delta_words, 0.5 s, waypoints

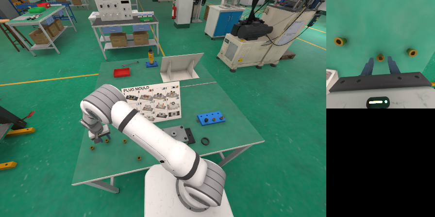R -397 756 364, 0 100 0, -89 0 -45, 41. Base. Camera 1601, 0 76 65, 100 0 0

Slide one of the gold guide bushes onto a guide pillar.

R down 15 tipaway 0
